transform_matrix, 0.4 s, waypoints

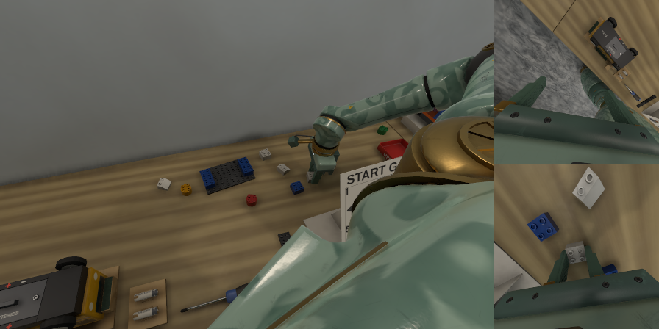R 273 -515 20, 0 0 -100, 72 -69 0, 31. L 371 374 427, 0 0 -100, 0 -100 0, 110. Base. Head -45 50. Camera 110 -54 599, 45 -45 -77, -71 -71 0
right matrix: 0.691 0.723 -0.002 0.273 0.723 -0.691 -0.001 -0.515 -0.002 -0.001 -1.000 0.020; gripper: 0.031
left matrix: 1.000 0.000 0.001 0.371 0.000 -1.000 -0.002 0.374 0.001 0.002 -1.000 0.427; gripper: 0.110
base: 0.000 0.000 0.000
head: -0.786 0.873

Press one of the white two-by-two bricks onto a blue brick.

right matrix: 0.691 0.723 -0.005 0.273 0.723 -0.691 0.004 -0.515 -0.001 -0.006 -1.000 0.045; gripper: 0.000
left matrix: 1.000 0.001 0.001 0.371 0.001 -1.000 0.000 0.374 0.001 0.000 -1.000 0.427
